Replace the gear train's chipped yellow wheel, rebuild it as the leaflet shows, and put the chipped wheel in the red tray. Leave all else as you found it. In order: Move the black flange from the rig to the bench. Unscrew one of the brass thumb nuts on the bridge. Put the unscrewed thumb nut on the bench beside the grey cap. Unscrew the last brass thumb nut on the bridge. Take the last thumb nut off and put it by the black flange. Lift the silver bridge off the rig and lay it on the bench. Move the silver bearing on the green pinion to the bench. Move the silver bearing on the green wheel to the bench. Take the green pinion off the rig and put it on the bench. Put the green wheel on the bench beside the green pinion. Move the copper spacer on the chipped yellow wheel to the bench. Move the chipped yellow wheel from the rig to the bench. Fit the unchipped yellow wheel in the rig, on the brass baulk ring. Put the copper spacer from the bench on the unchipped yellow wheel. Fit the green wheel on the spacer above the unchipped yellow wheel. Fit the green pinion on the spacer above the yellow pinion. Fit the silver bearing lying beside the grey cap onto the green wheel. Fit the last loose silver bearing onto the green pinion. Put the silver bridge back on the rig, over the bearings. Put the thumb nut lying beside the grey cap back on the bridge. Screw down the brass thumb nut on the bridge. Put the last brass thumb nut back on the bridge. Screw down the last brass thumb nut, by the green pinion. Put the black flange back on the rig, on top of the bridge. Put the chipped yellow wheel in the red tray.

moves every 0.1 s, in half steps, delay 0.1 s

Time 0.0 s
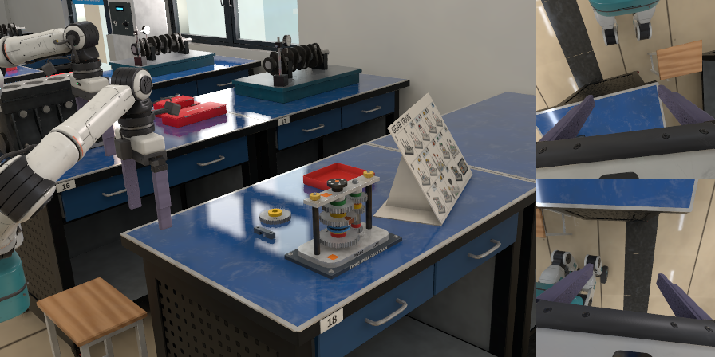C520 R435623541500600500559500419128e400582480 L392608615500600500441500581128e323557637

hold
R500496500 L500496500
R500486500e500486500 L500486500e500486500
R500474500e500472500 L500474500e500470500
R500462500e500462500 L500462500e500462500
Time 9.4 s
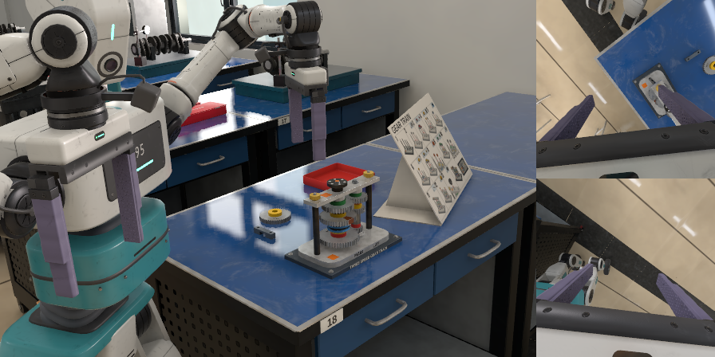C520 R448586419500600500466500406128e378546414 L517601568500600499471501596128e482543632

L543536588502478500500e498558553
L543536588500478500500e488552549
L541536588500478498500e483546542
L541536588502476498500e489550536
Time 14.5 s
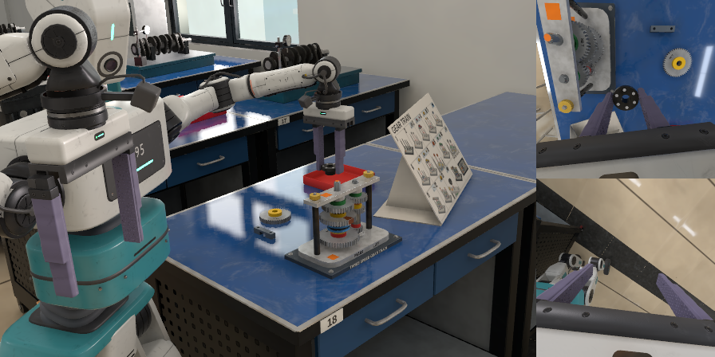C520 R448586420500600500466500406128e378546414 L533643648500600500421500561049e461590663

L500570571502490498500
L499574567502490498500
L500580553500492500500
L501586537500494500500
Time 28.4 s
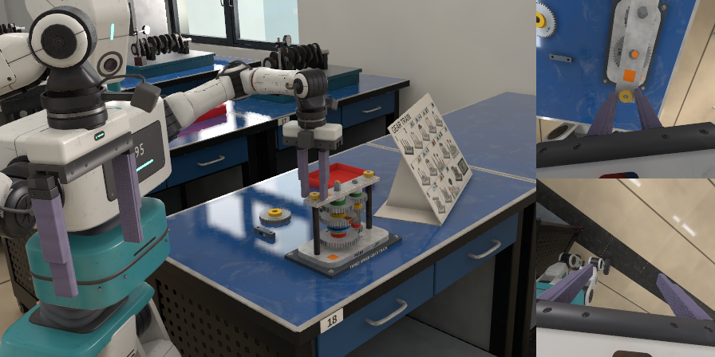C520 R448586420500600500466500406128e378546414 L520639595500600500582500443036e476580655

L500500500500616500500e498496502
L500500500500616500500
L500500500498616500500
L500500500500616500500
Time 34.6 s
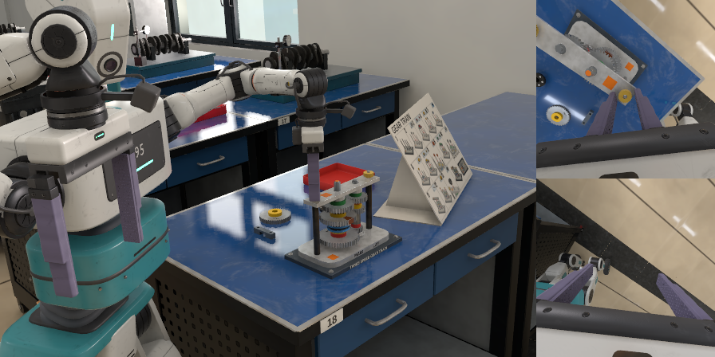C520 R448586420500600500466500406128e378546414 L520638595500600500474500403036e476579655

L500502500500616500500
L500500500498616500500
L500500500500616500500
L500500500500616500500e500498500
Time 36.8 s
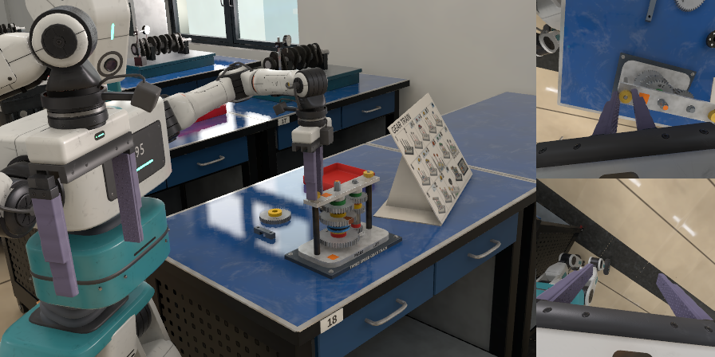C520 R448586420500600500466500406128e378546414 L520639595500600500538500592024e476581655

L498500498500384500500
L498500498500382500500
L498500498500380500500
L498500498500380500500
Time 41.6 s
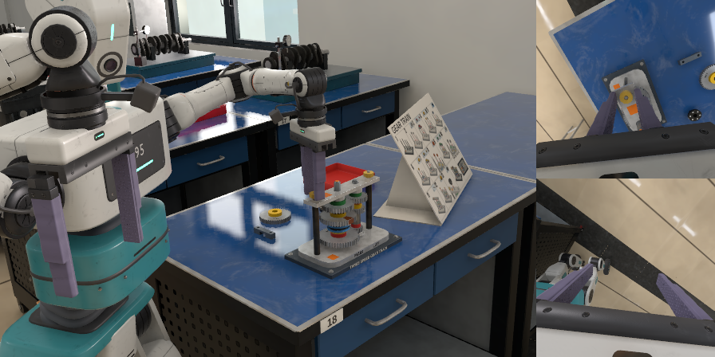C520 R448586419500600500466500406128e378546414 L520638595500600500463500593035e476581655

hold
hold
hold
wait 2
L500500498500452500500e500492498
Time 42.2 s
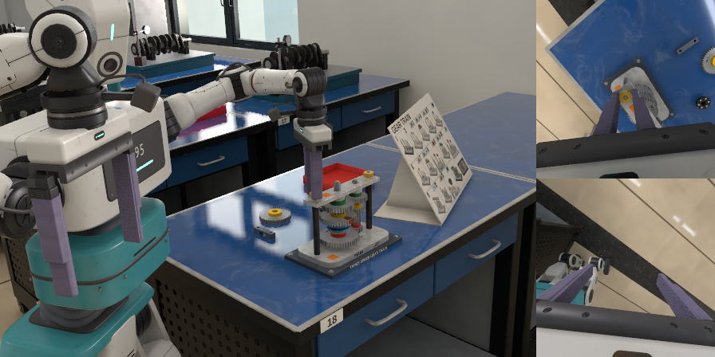C520 R448586420500600500466500406128e378546414 L520638595500600500472500596024e476581655

L500500498500406500500
L500500500500390500500
L500500500500390502500
L500500500500390502500
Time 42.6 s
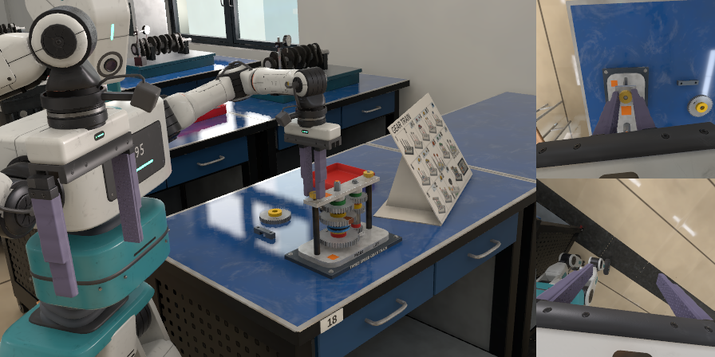C520 R448586419500600500466500406128e378546414 L520638595500600500418500557024e476580655

L500500500500390500500e500494498
L500500500502390500500
L500500500502390500500
L498500500500390500500
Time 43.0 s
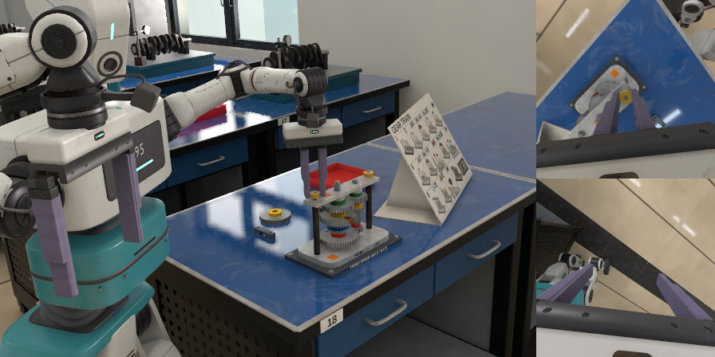C520 R448586419500600500466500406128e378546413 L520638595500600500406500467024e476580655

L498500500500390500500
L498500500500390500500
L498500500500390500500e495494503
L498500500500388500500
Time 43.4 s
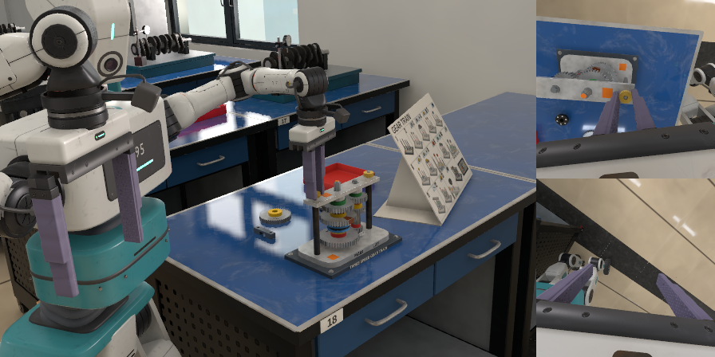C520 R448586420500600500466500406128e378546413 L520638595500600500452500412024e476580655

L496500499500388500500
L496500499500390500500
L496500497500390502500
L496500497500390502500
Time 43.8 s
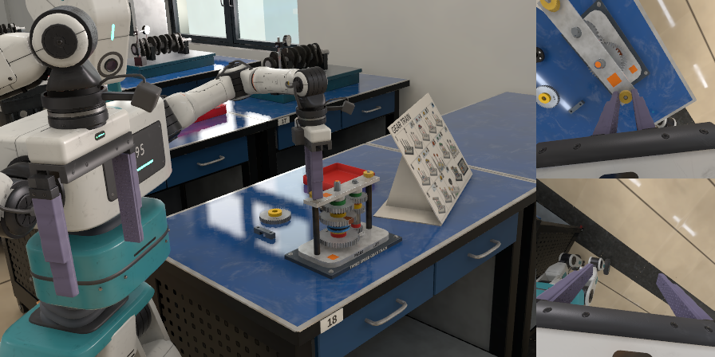C520 R448586420500600500466500406128e378546414 L520638596500600500535500406024e476580655

L496500497500390500500e498494502
L496500497500390500500
L496498497500390502500
L498496498498390502500
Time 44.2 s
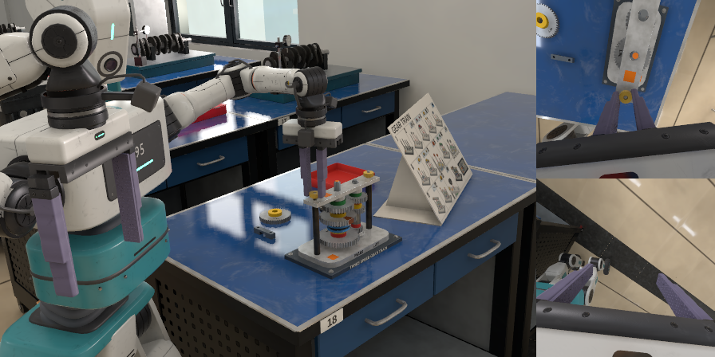C520 R448586420500600500466500406128e378546414 L520638596500600501597500474024e476579655

L498496498498398500500
L498496498500438500500
L498498498500480500500
hold
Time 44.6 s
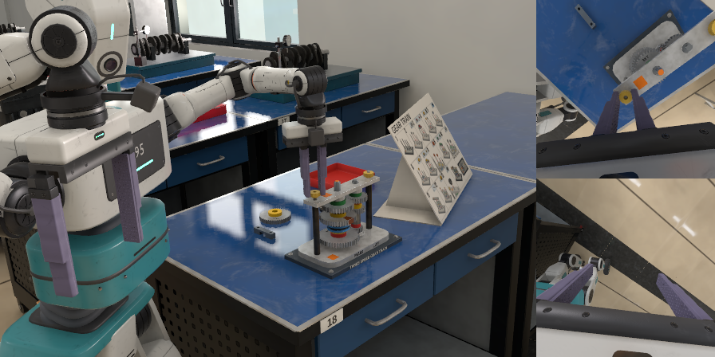C520 R448586420500600500466500406128e378546414 L520637596500600501597500523024e476579655

hold
L500488498
L498474498
L496458501500504500500
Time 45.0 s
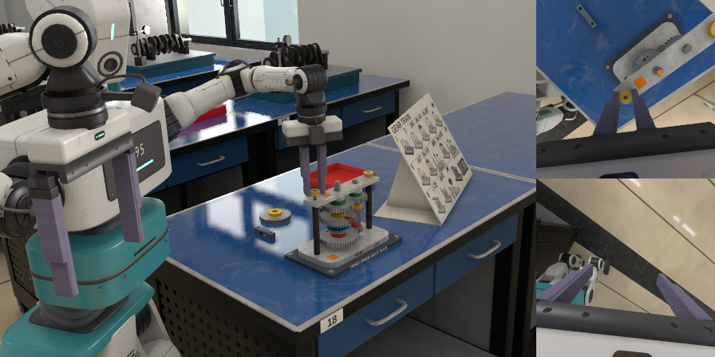C520 R448586420500600500466500406128e378546414 L520635595500600500597500522024e476579655

L490452508500510500500
L474468527500526502500
L456490546500544502500
L443510560500558500500
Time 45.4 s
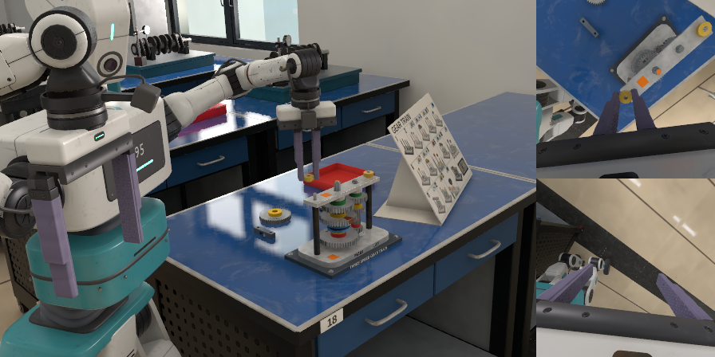C520 R448586419500600500466500406128e378546413 L516628599500600500600500508024e474579657

L436524567500566500500
L434538566500568500500e414568532
L436548563502568500500
L439554559502570502500e405552518
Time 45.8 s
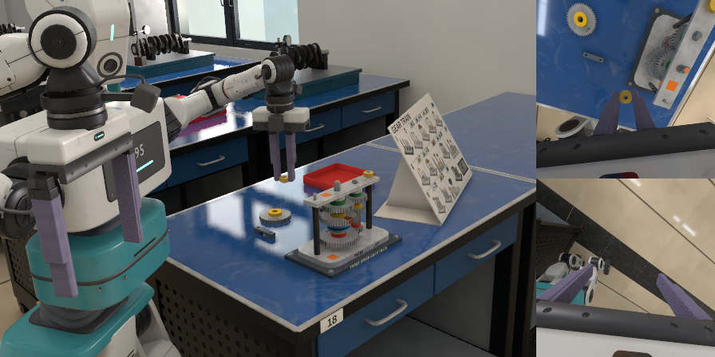C520 R448586420500600500466500406128e378546414 L500636615501600499588499453024e451596666

L441554560502570502500e389530514
L441554560500568500500e380510506
L441554560500568500500e376494499
L441554560500568500500e373476491
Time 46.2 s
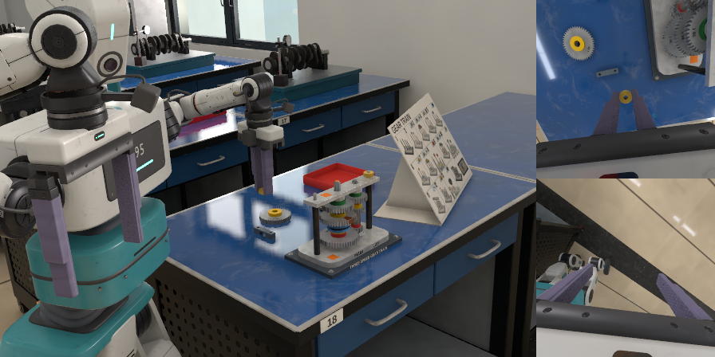C520 R447586419500600500466500406128e378546414 L486648628500600499553500415024e424599667

L441554561500568500500e384466481
L441556560502568498500e396484471
L446560556502564498500e411500466
L456572544500552500500e432496472
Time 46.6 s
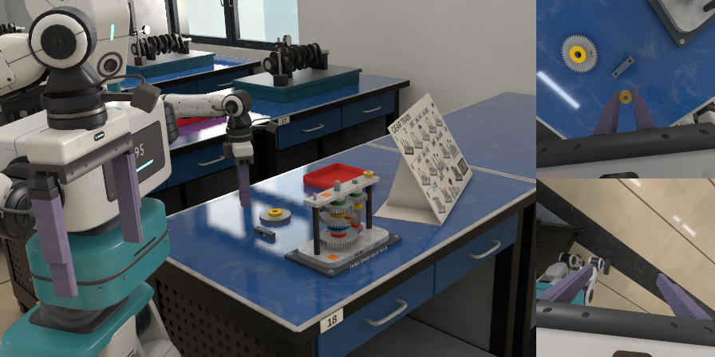C520 R447586419500600500466500406128e378545414 L473661641500600500505500400024e401596661

L469582531500536500500e466468487
L485574515500520500500e500452502
L495560503e520454512
L500542500e524470511
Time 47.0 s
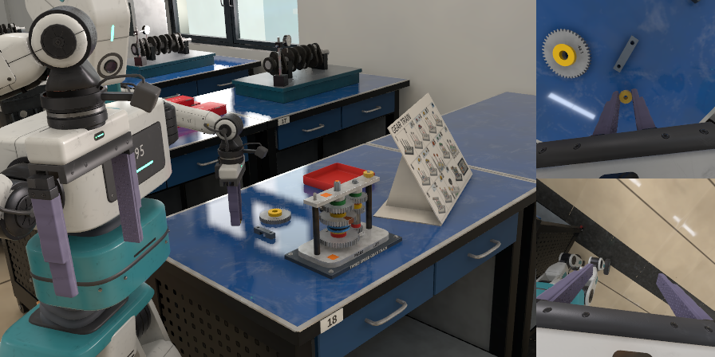C520 R448586419500600500466500406128e378546414 L469676645499600500488500401024e397590659

L500526500e515482507
L500512500
L502506500500500500522
hold
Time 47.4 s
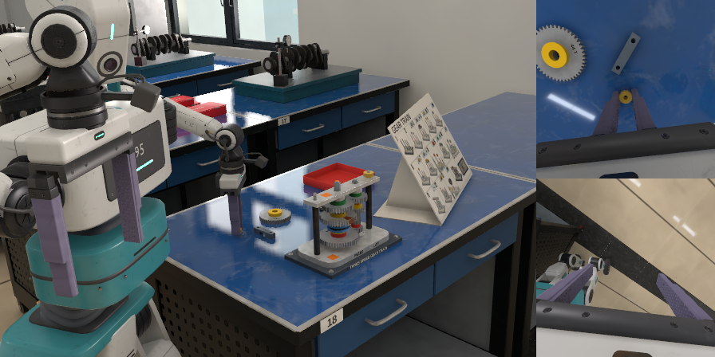C520 R448586419500600500466500406128e378546414 L469681645500600500488500401024e401585661

L500502500
hold
hold
hold
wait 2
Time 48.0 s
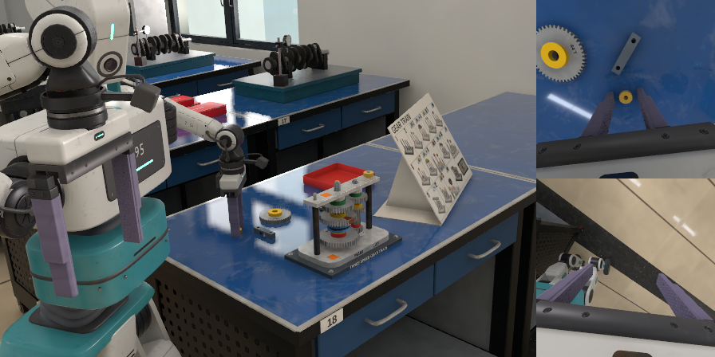C520 R448586419500600500466500406128e378546414 L469682645500600500488500401046e402585661

L500488498
L500472498
L504448501500502500500
L511428498500510500500e491490494
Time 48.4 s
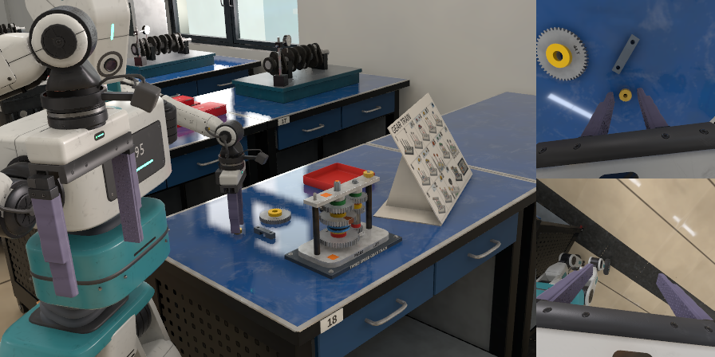C520 R448586419500600500466500406128e378546414 L469675645500600500487500401046e400583661

L532422492500532500500e513494507
L555426489500554500500e547496520
L577436485500570500500e578500528
L586448481500580500500e594506527
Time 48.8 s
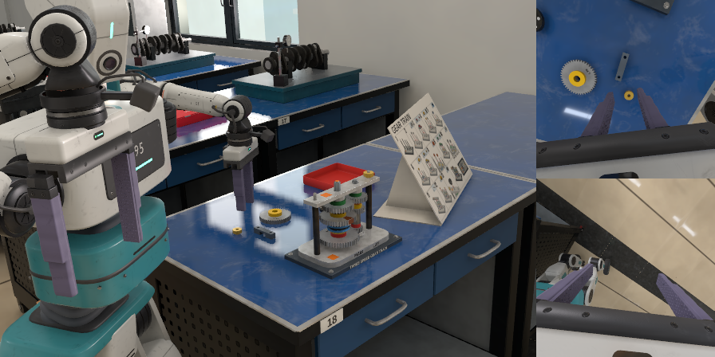C520 R447586419500600500466500406128e377546413 L480659643500600500452500412046e409582664

L590452479500586500500e602508523
L589452481500586500500e601512516
L589452481500586500500
L591454482500586500500
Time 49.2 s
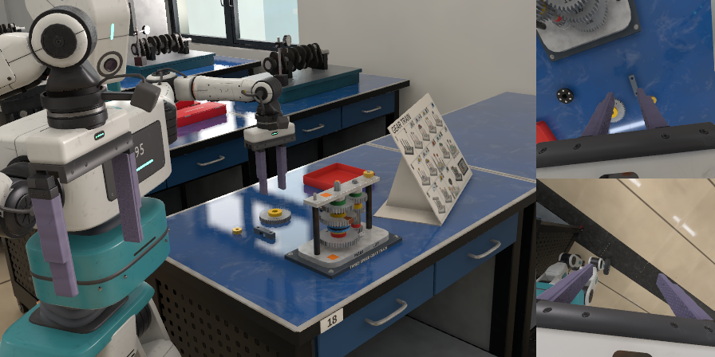C520 R448586420500600500466500406128e378545413 L500648639500600500408500460046e431584668

L590454479500586500500
L589452481500586498500
L587454481500584498500
L589456481500584498500
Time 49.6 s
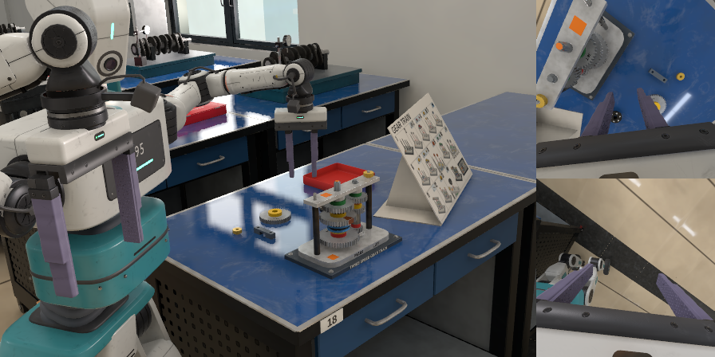C520 R448586419500600500466500406128e377545413 L518639636499600500401500516046e448585667

L591460482500586498500
L594466480500588498500
L598476479502586498500
L598486481502584498491
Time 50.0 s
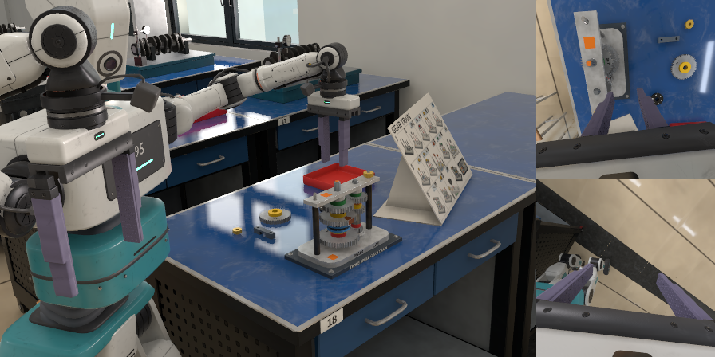C520 R447586420500600500466500406128e377545413 L541630631499600499438500579046e475587656

L587498483500574498500
Re500500502 L568512487500560498500e549494457
L542530494503536496500
L518540500503514496500
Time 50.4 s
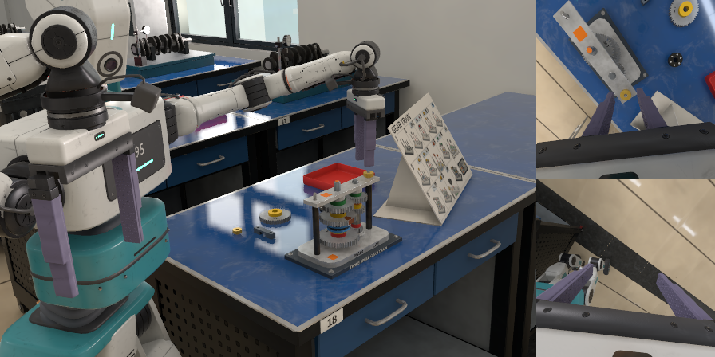C520 R448586419500600500466500406128e377545414 L556632628499600499479500598037e487586647

L504540503
L502528502500500498500
L502516500
L500510500500500500476
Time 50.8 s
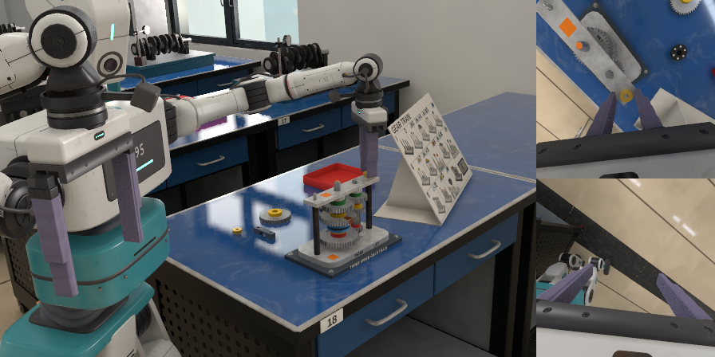C520 R448586420500600500466500406128e377545414 L556639628500600500480500598037e486588648

hold
hold
hold
hold
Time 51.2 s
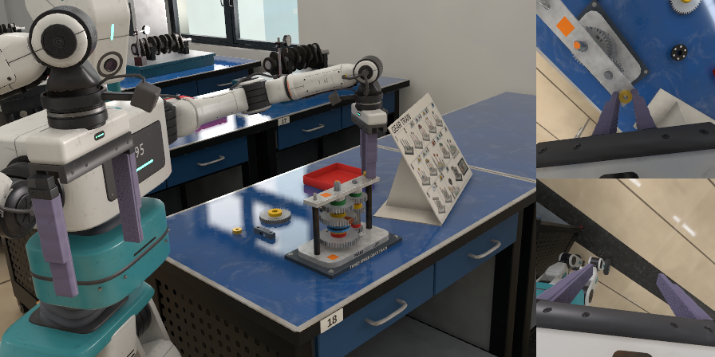C520 R448586420500600500466500406128e377545414 L556640629499600500480500598024e486588648

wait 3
L500500498500450498500
L500500498500400498500
L500500498500384500500
L500500498500382500500
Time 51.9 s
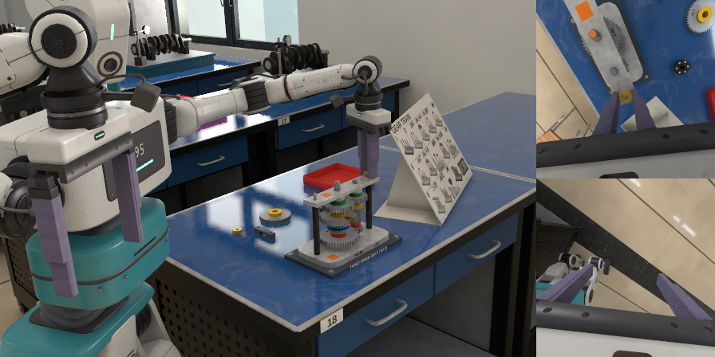C520 R448586420500600500466500406128e377545414 L556639629500600500437500578024e486589648

L500500498500382500500
L500500498500384500500
L500500498500384500500
L500500498500382500500e500496502
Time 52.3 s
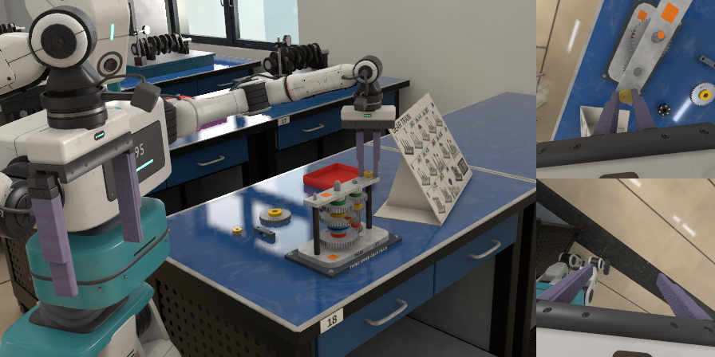C520 R448586420500600500466500406128e377545414 L556639629500600500400500499024e486589648

L500500498500382500500
L500500498500384500500
L500500498500384500500
L500500498500382500500
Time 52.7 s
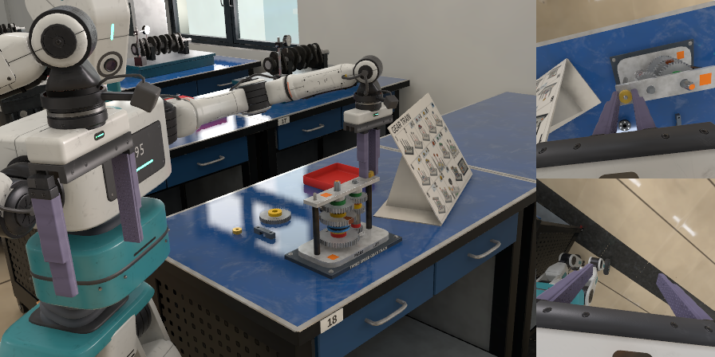C520 R448586420500600500466500406128e377545414 L556639629500600500438500421024e486589648

L500500498500382500500
L500498498500384500500
L500498498500384500500
L500498498500382500500
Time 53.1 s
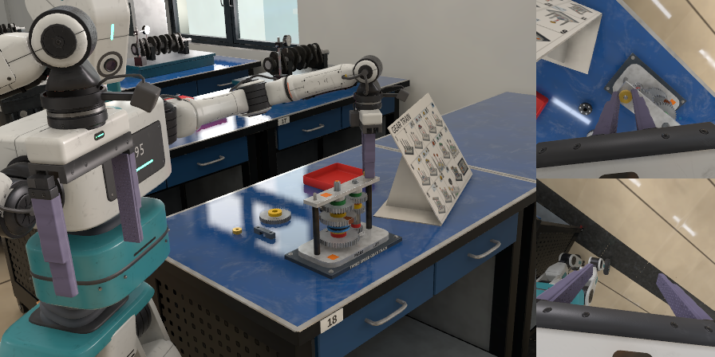C520 R448586420500600500466500406128e377545414 L556639629500600500512500401024e486589648

L500498498500382500500e502496500
L500498498502384500500
L500498498502384500500
L500498498500384500500
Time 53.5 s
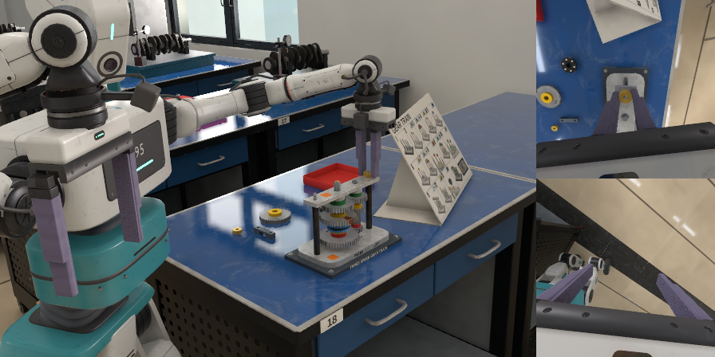C520 R448586420500600500466500406128e377545414 L556639629500600500590500457024e486589648

L500498498500382500500
L500498498500382500500
L500498498500384500500
L500498498500392500511
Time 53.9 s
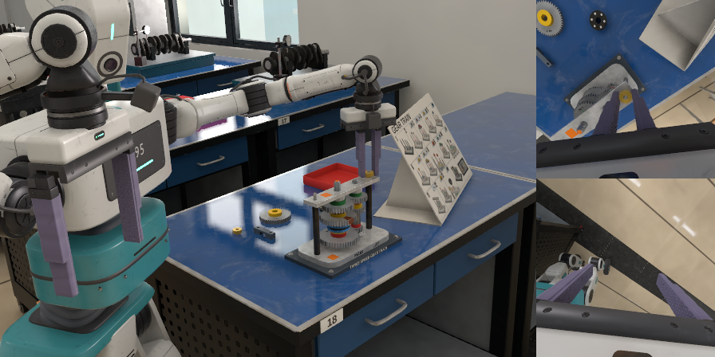C520 R448586420500600500466500406128e377545414 L556639629500600500590500544024e486590648

L500498498500434500500
L500500498500488500500
L500500498500550500500e500492502
L500500498500596500500
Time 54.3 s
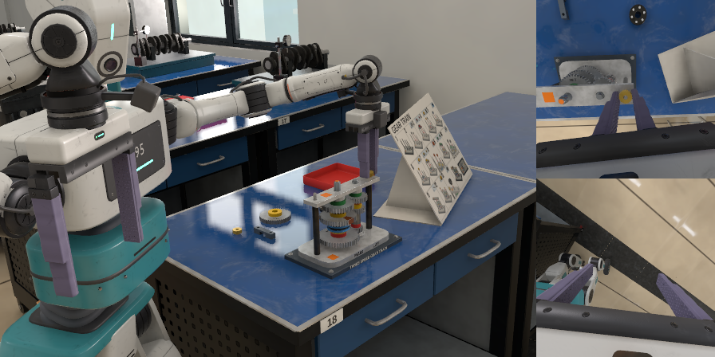C520 R448586420500600500466500406128e377545414 L556639629500600500567500574024e486590648

L500500498500614500500
L500498498500620500500
L500500500500618500500
L500500502500616500500
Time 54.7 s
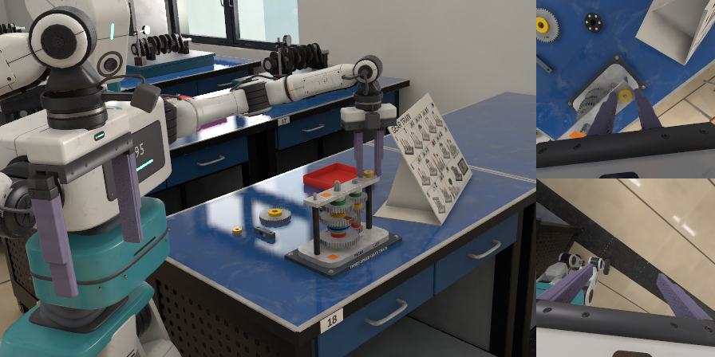C520 R448586419500600500466500406128e377545414 L556639628500600500600500492035e486589648

L500500502500616500500
L500500500500616500500
L500500500500616500500
L500500500500618500500
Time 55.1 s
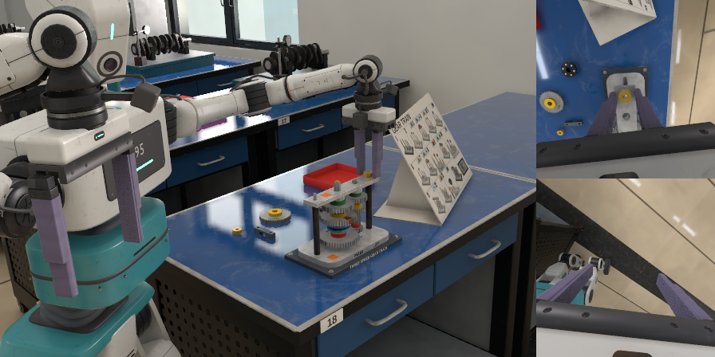C520 R448586419500600500466500406128e377545414 L556639628500600500557500418035e486589648

L500500500500618500500
L500500500500616500500
L500500500500616500500
L500500500500616500500e497494504
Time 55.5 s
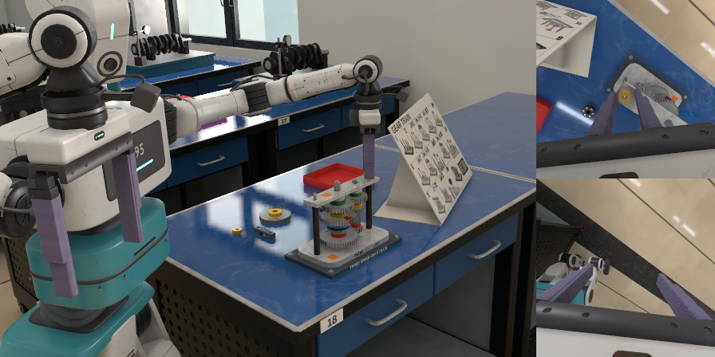C520 R448586419500600500466500406128e377545414 L556639628500600500471500404035e486589648

L500500500500616500500
L500500500500616500500
L500500500500616500500
L500500500500618500500
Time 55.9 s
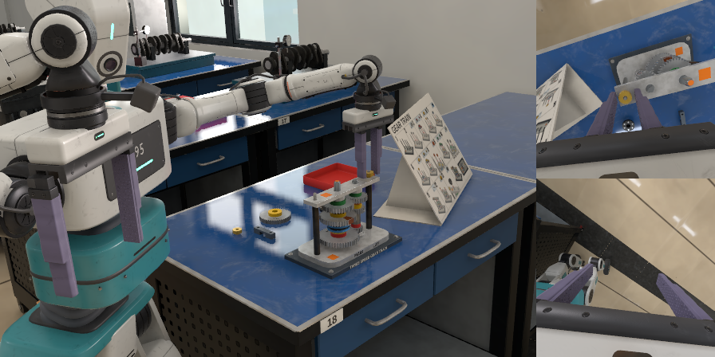C520 R448586419500600500466500406128e377545414 L556639628500600500407500462035e486589648

L500500500500618502500
L500500500500616502500
L500500500500616500500
L500500500500616500500
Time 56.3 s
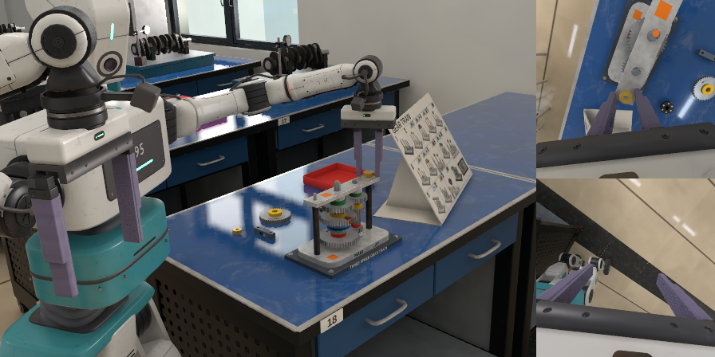C520 R448586419500600500466500406128e377545414 L556639628500600500413500549035e486589648

L500500500500616500500
L500500500500608500478
L500500500500568500500e500494502
hold
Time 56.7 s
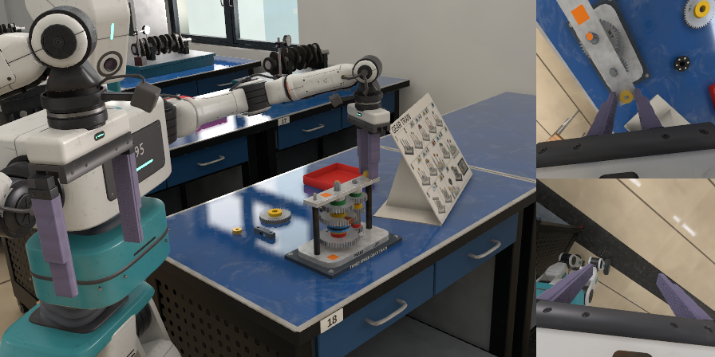C520 R448586419500600500466500406128e377545414 L556639628500600500476500597035e486588648

hold
L500500500500500500500
L500500498
hold
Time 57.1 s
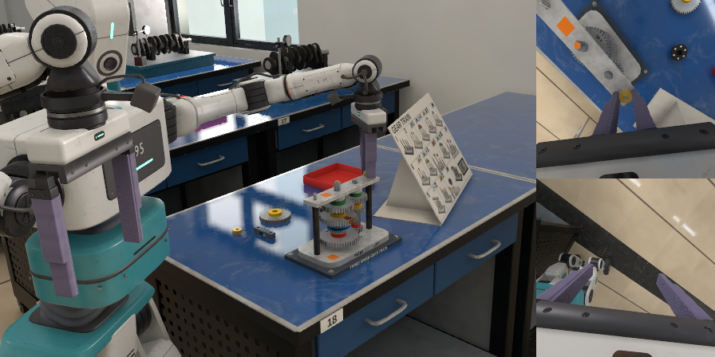C520 R448586420500600500466500406128e377545414 L556639629500600500480500598024e486588648

hold
L500500498500450500500
L500500498500400500500
L500500498500384500500
L500500498500384500500
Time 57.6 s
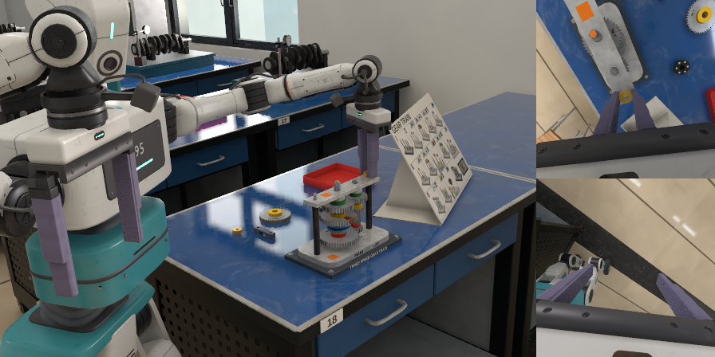C520 R448586420500600500466500406128e377545414 L556639629500600500446500584024e486588648

L500500498500384500500
L500500498500382500500
L500500498500382500500
L500500498500384500500e500496502
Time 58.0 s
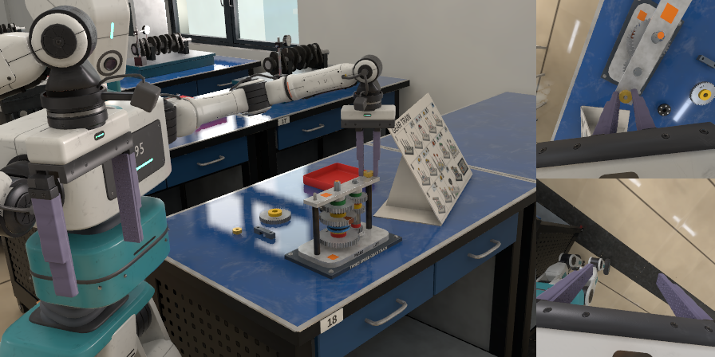C520 R448586420500600500466500406128e377545414 L556639628500600500401500510024e486589648

L500500498500384500500
L500500498500382500500
L500500498500382500500
L500500498500384500500
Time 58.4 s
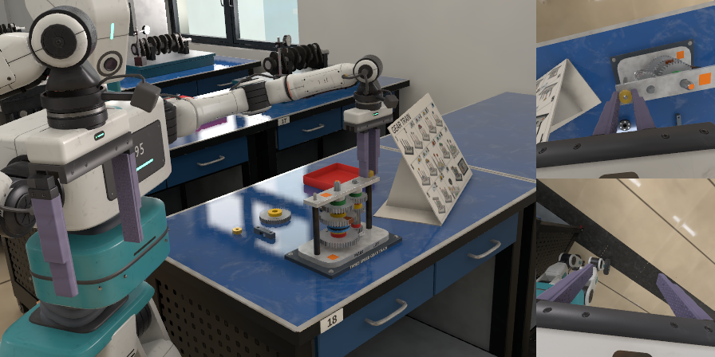C520 R448586420500600500466500406128e377545414 L556639629500600500439500421024e486589648

L500500498500384500500
L500500498500382500500
L500500498500382500500
L498500498500384500500
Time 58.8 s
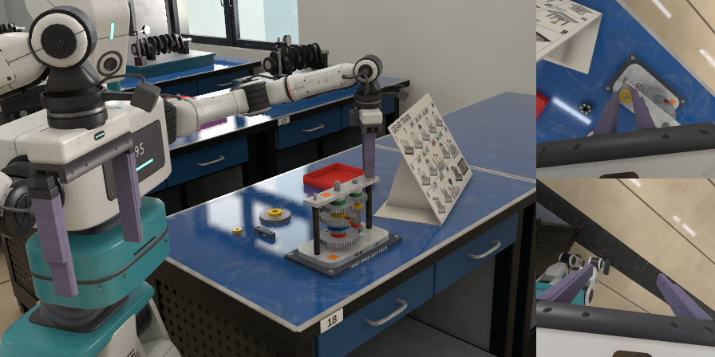C520 R448586420500600500466500406128e377545414 L556639629500600500524500403024e486589648

L498500498500384500500e499494504
L500500498500384500500
L500500498500384500500
L500500498500382500500
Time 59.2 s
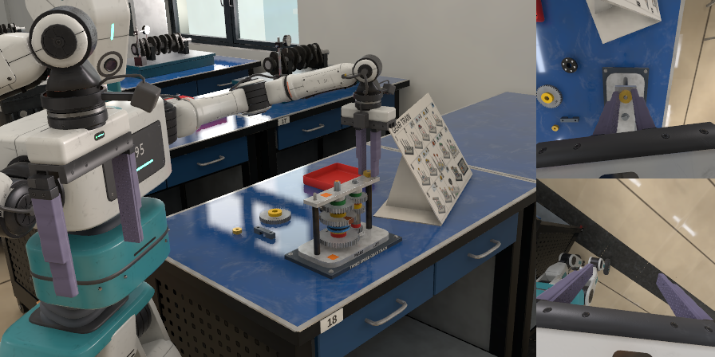C520 R448586420500600500466500406128e377545414 L556639629500600500585500447024e486589648

L500500498500382500500
L500500498500384500500
L500500498500384500500
L500500498500392500512
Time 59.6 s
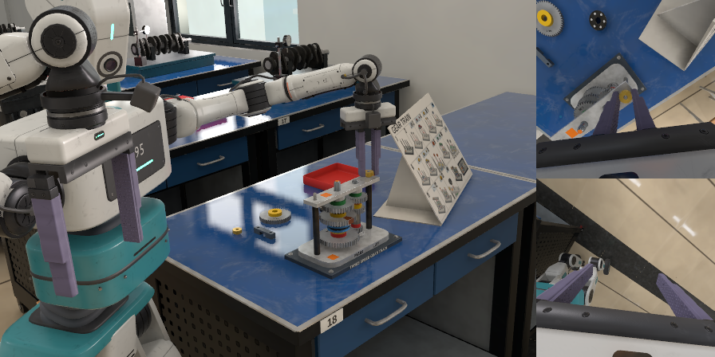C520 R447586420500600500466500406128e377545414 L556639629500600500594500534024e486589648

L500500498500434500500
L500500498500488500500
L500500498500550502500
L500500500500596500500
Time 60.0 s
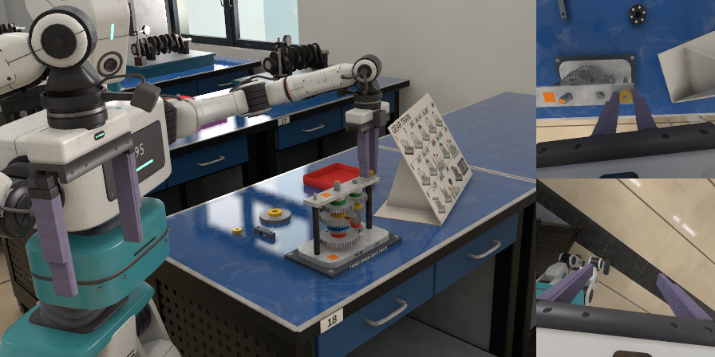C520 R448586419500600500466500406128e377545414 L556639628500600500571500570036e486590647

L500500500500612500500
L500500502500616500500
L500500500500618500500
L500500500500616500500e497492504
